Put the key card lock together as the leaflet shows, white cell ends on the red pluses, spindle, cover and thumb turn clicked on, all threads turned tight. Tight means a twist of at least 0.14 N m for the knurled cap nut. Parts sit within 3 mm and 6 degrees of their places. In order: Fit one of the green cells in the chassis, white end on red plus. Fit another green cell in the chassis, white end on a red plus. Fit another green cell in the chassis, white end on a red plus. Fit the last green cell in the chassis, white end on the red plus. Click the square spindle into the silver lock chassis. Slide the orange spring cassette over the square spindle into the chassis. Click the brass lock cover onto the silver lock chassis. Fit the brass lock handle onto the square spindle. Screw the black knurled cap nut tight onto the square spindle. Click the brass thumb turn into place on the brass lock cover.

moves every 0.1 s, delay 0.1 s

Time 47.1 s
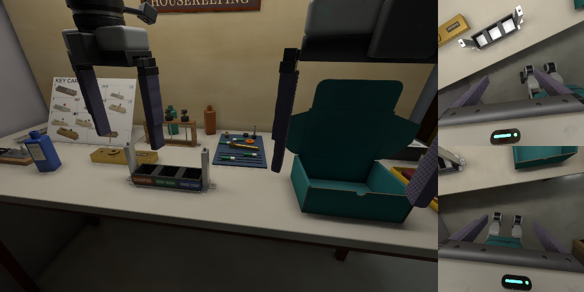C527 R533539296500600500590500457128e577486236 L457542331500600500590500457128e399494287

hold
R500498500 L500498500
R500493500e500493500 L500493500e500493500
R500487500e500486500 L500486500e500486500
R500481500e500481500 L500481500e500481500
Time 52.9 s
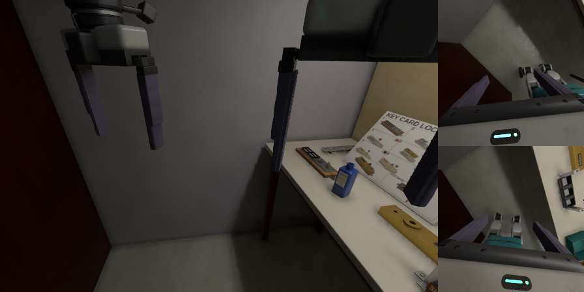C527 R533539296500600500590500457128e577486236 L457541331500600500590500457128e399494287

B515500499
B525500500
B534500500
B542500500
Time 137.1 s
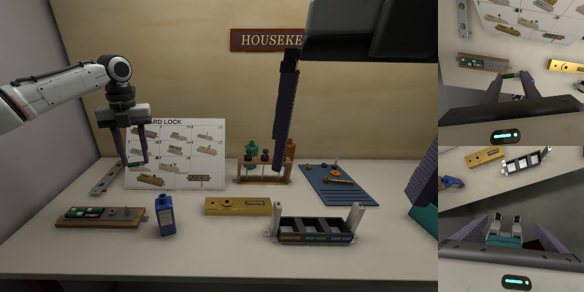C527 R534539296500600500590500457128e577486237 L433583373500600500597500525049e395534311

L459529492500508500500
L459529492500508500500
L459529492500508500500
L460529492500508500500
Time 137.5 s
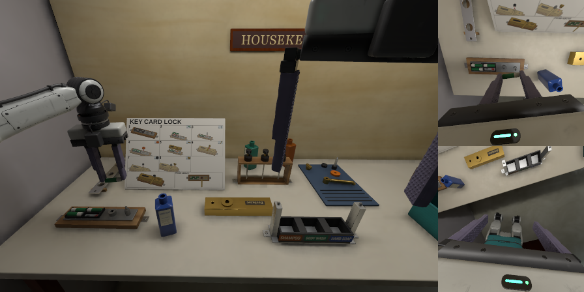C527 R534539296500600500590500457128e577486236 L415595370500600500599500513049e384541302

L464529493500507501500
L468529494500506501500
L473530495500505500500
L478531496500504500500
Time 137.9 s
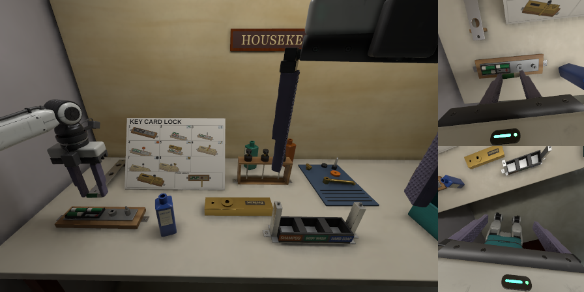C527 R534539296500600500590500457128e577486237 L399608367500600500600500502049e378546295

L486526497
L494519499
L498510500
hold
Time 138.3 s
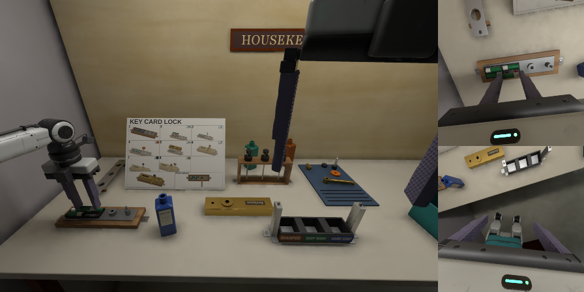C527 R534539296500600500590500457128e577486236 L392619365500600500600500499049e376548292

hold
hold
L501500500500501500500
hold
hold
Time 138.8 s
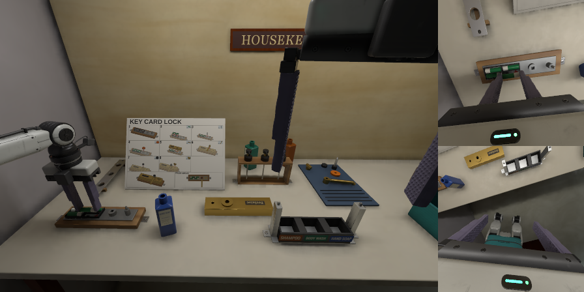C527 R534539296500600500590500457128e577486236 L392620365500600500600500498049e376548292

hold
L501505500
L501510500
L501512500
L500510500501500500510
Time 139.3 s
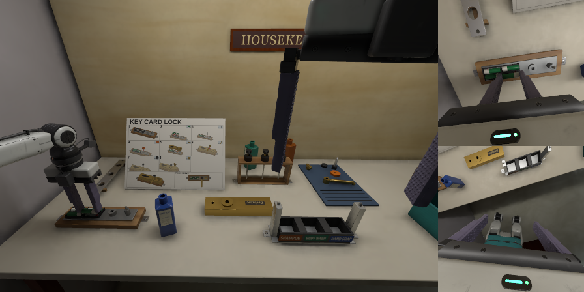C527 R534539296500600500590500457128e577486236 L392622365500600500600500498049e376548292

L500506500
hold
hold
hold
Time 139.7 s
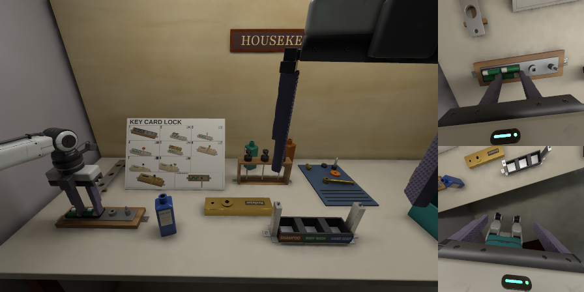C527 R534539296500600500590500457128e577486237 L392625366500600501600500498058e376548292

hold
L499502500
L499498500
L499493500
L500492501500501499500
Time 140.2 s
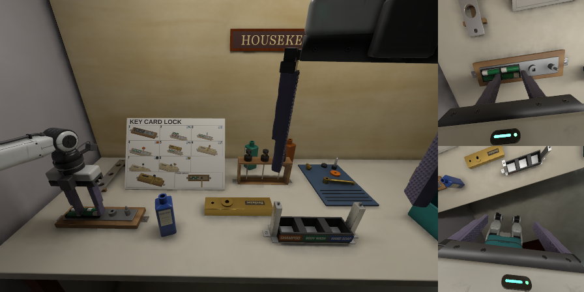C527 R534539296500600500590500457128e577486236 L392624365499600500600501498059e376548292

L500495500
hold
hold
L500500500500499500471
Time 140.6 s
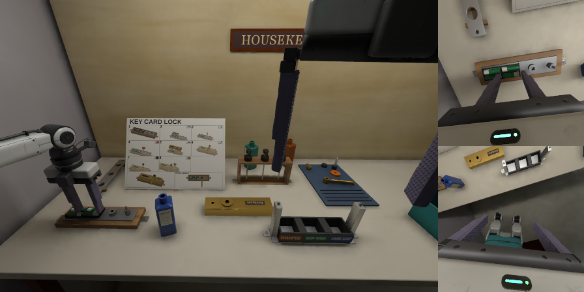C527 R534539296500600500590500457128e577486236 L392622365500600500600500497059e376548292

hold
hold
hold
hold
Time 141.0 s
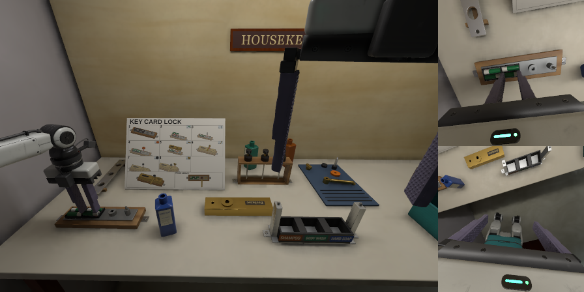C527 R534539296500600500590500457128e577486236 L392622365500600501600500498030e376548292

hold
hold
L500504500
L500508500
L500509500
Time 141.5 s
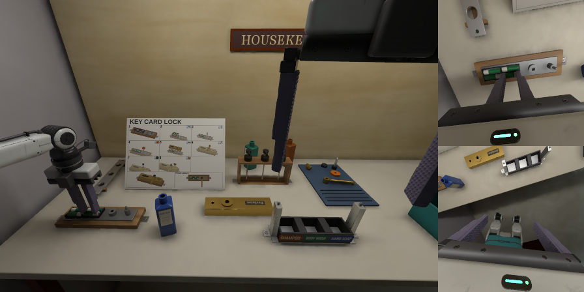C527 R534539296500600500590500457128e577486237 L392623365500600501600500498030e376548292

L500511500
L500513500
L500514500
hold
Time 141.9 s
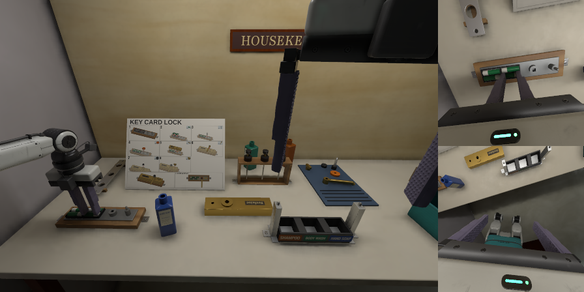C527 R534539296500600500590500457128e577486237 L392625366500600501600500498030e376548293

hold
L500514499
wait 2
L500505500
L500493499499501500500
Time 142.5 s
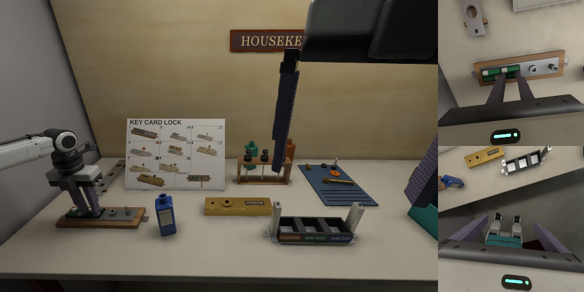C527 R534539296500600500590500457128e577486237 L392625366500600502600500498030e376548293

L502476495499503500500
L503459491500505500500
L504454487500507500500
L505455484499509500500
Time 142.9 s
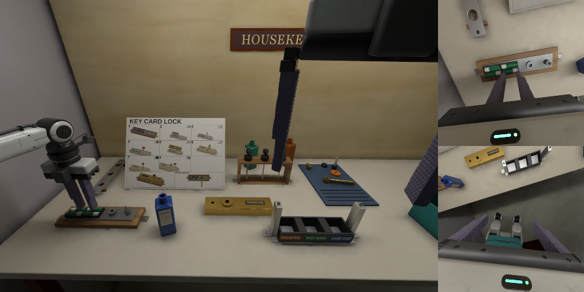C527 R534539296500600500590500457128e577486237 L393615364500600501600500494030e375548290

L505456482499510500500
L506456481500511500500
L506458481500511500500
L505463483499510500500
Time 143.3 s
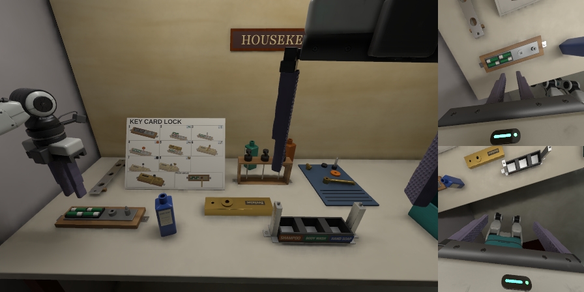C527 R534539296500600500590500457128e577486237 L395595356500600501598500479030e373547286

L503476489499506500500
L502488494499503500500
L502492496499502500500
L502493497500502500500
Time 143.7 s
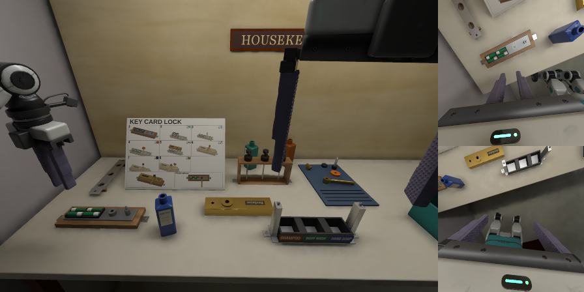C527 R534539296500600500590500457128e577486237 L396584351500600501595500469030e373547286

L501496498
hold
hold
hold
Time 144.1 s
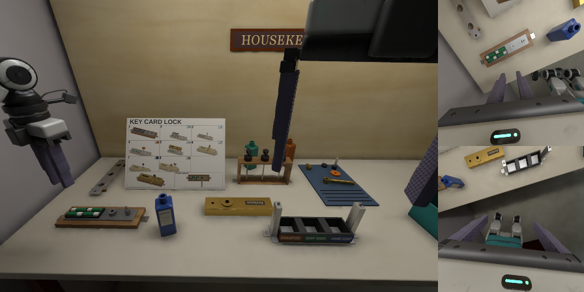C527 R534539296500600500590500457128e577486236 L397582350500600501595500468030e373547286

hold
B501500498
B506500491
B512500481
B518500471
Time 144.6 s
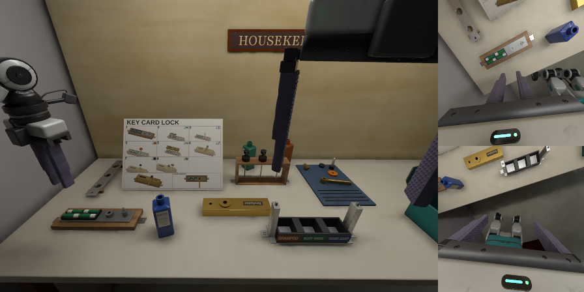C527 R534539296500600500590500457128e577486237 L397582350500600501595500468030e372547285

L502500502 B524499462
R501500500 B529498454
B534498446
B538498439
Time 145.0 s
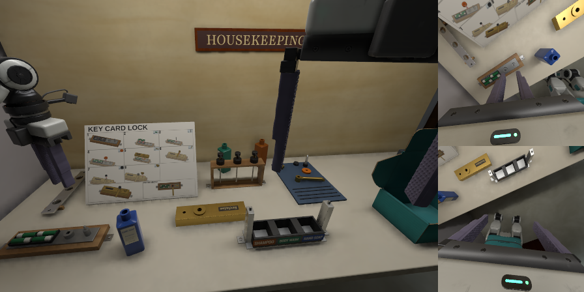C527 R534539296500600500590500457128e576486237 L397582350500600501595500468030e371547282

L501501501 B541498433
R501501500 B544497429
B547497425
L501499500 B549496422
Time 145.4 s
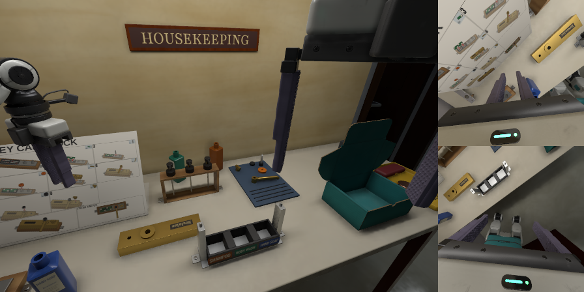C527 R534539296500600500590500457128e576486236 L397582350500600500595500468030e370547281

B550496420
B550496420
B549497421
B547497423
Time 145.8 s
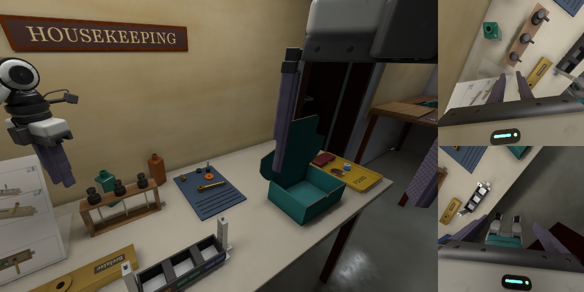C527 R534539296500600500590500457128e576486236 L397582350500600500595500468030e370547280

B545497427
B542497432
B539497438
B535498444
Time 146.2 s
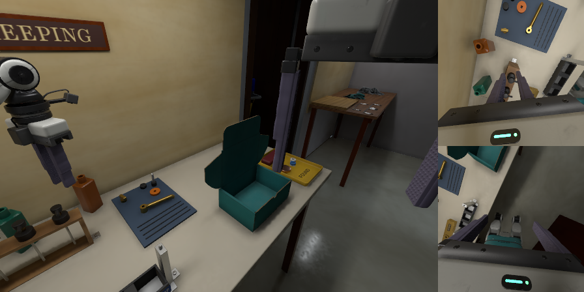C527 R534539296500600500590500457128e576486236 L397582350500600500595500468030e370547282

B530499451
L499500499 B524499460
B519499469
R499499499 B513500479
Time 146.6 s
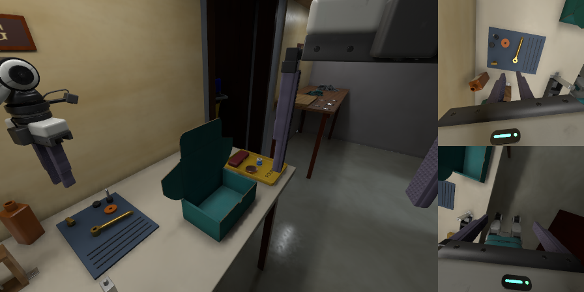C527 R534539296500600500590500457128e577486236 L397582350500600500595500468030e372547284

L499500499 B507500488
R498500500 L498500498
hold
hold
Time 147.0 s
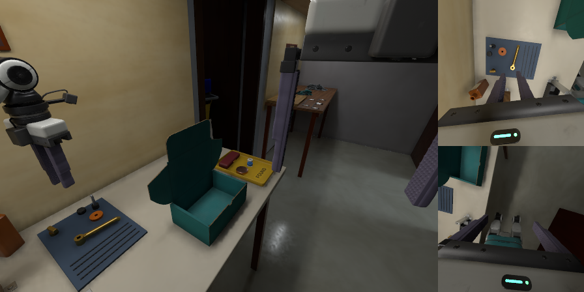C527 R534539296500600500590500457128e577486236 L397582350500600500595500468030e373547286

L500500501
hold
hold
hold
L497508509500503500500
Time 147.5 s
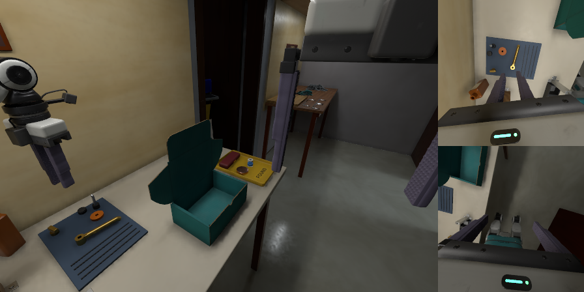C527 R534539296500600500590500457128e577486237 L397582350500600501595500468030e373547286

L493517520500505500500
L489526530500508500500
L487532537500510500500
L487534540500511500500
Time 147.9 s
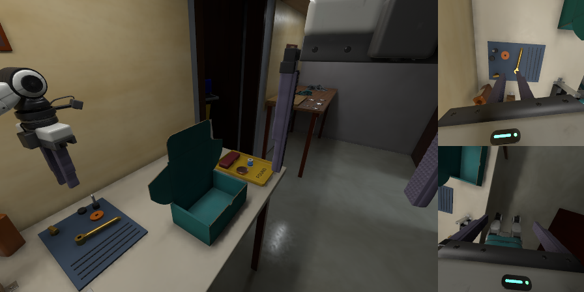C527 R534539296500600500590500457128e577486237 L394589358500600500592500461030e375546289

L487535539500511501500
L488535535501510501500
L490533529501508500500
L493528519501505500500
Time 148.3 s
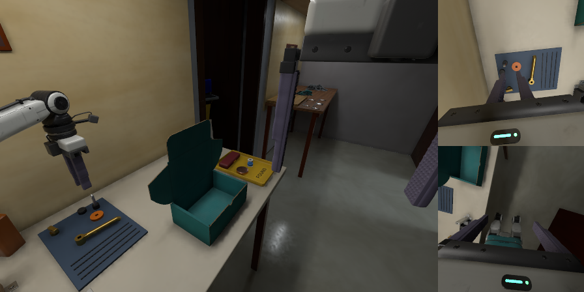C527 R534539296500600500590500457128e577486236 L389604374500600499585499447030e382545300

L497522510
L499512504501501501500
hold
hold
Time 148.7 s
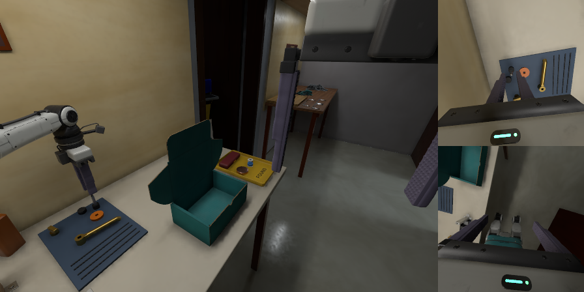C527 R534539296500600500590500457128e577486236 L387613379500600499582499443030e386547305

hold
hold
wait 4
L499500499
hold
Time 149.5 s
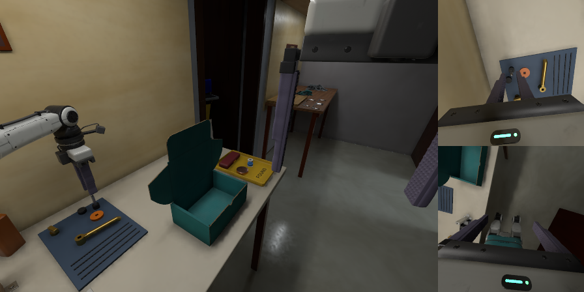C527 R534539296500600500590500457128e577486237 L387613379500600500582500443030e386547304

hold
hold
L500507499501499500500
L500514498
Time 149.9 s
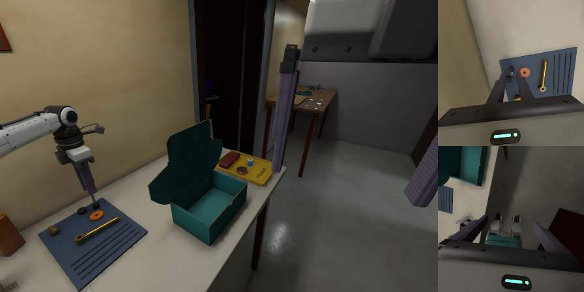C527 R534539296500600500590500457128e577486237 L387613379500600500582500443030e386547304

L500517498500499500500
L500517499
L500516500
L500513499
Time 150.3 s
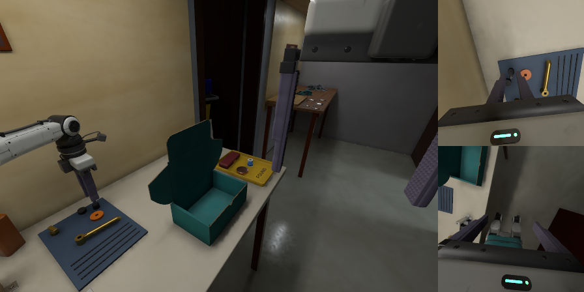C527 R534539296500600500590500457128e577486236 L387621378500600500583500444030e385549303

L500507500
hold
hold
L500500500500500500470
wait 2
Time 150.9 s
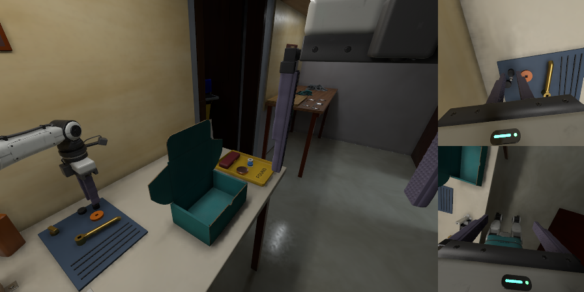C527 R534539296500600500590500457128e577486237 L387623378500600500583500444030e385550303

hold
hold
hold
L500498500
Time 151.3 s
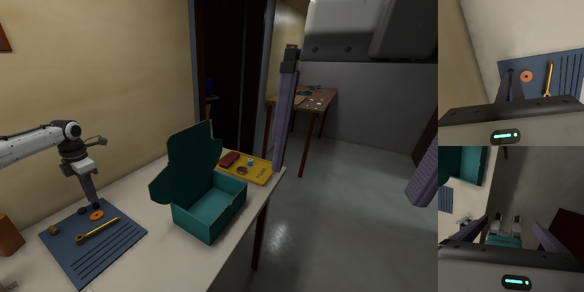C527 R534539296500600500590500457128e577486237 L387623378500600500583500444007e385550303

L500490500
L501480499500499500500
L506470495500498500500
L512463491500496500500
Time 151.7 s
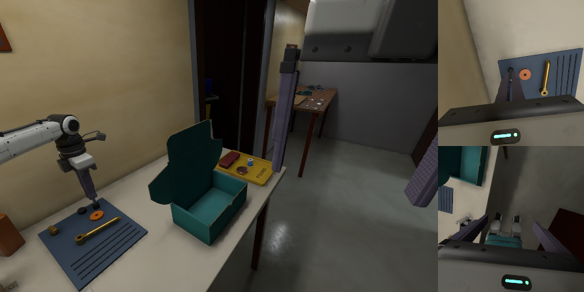C527 R534539296500600500590500457128e577486236 L387617378500600500583500445007e385549303

L518461486499494500500
L523462483499493499500
L526463481499492499500
L527465479499491500500e496493494
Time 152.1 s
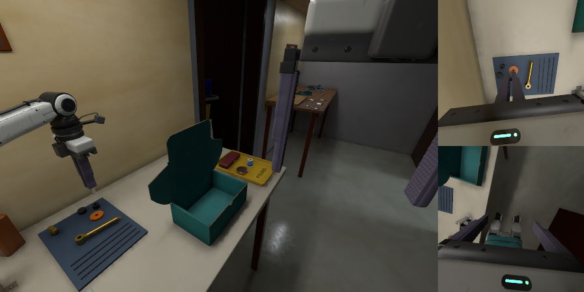C527 R534539296500600500590500457128e577486237 L396601372500600501588500452007e381546299

L529466478499490500500e498492495
L529468478499490499500
L527470480499491499500
L525473482499493500500
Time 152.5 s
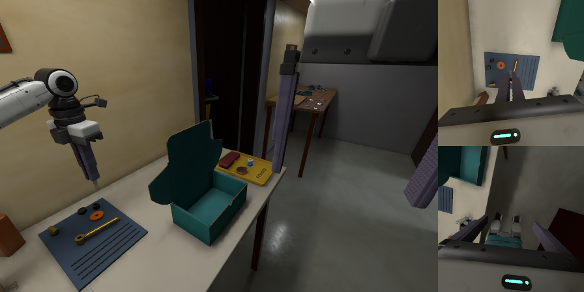C527 R534539296500600500590500457128e577486237 L408586362500600501594500466007e380544297

L519479486499494500500
L513486491499496499500
L507493496500498499500
hold
